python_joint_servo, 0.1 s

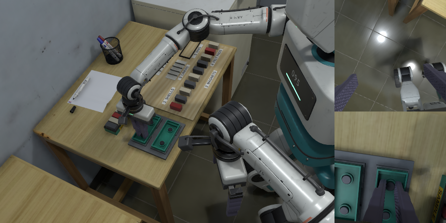R joints 89 17 -110 54 -78 74 -19, 599 -161 32, 0 0 -100, 82 -58 0, 17. L joints 127 49 -101 111 118 -98 61, 385 214 300, 0 0 -100, 0 -100 0, 128. Torso joints 306. Base. Camera 493 542 1036, 0 -62 -79, -99 13 -10
right.servo_j([1.561, 0.291, -1.916, 0.935, -1.367, 1.288, -0.339])
right.gripper.move(0.017)
left.servo_j([2.211, 0.863, -1.758, 1.929, 2.063, -1.712, 1.063])
left.gripper.move(0.128)
torso.move(0.306)
base.move(0.000, 0.000, 0.000)

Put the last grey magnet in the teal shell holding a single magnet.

right.servo_j([1.559, 0.290, -1.916, 0.929, -1.367, 1.288, -0.344])
right.gripper.move(0.032)
left.servo_j([2.211, 0.862, -1.758, 1.928, 2.063, -1.712, 1.063])
